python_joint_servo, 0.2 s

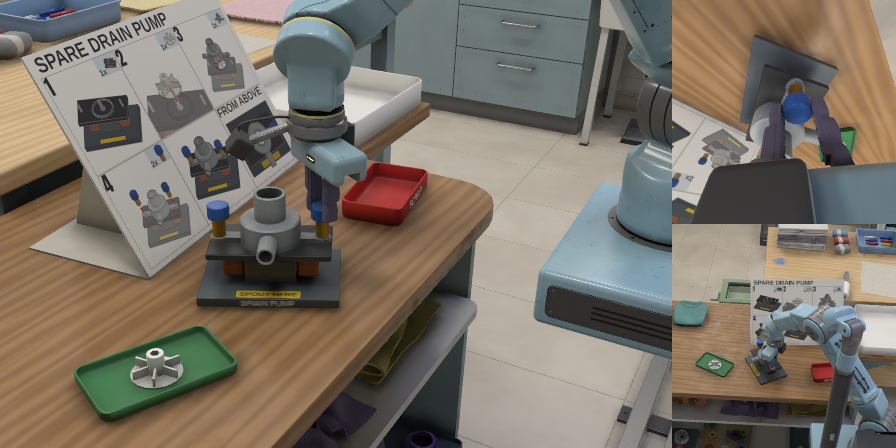R joints -62 35 -23 102 2 55 136, 419 365 107, 1 -1 -100, -87 49 -2, 25. Torso joints 507. Camera -48 1151 547, 43 -78 -46, -87 -49 1
arm.servo_j([-1.082, 0.605, -0.401, 1.772, 0.035, 0.955, 2.377])
arm.gripper.move(0.025)
torso.move(0.507)

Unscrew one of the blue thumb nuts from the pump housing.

arm.servo_j([-1.044, 0.599, -0.343, 1.771, -0.004, 0.942, 2.220])
arm.gripper.move(0.000)
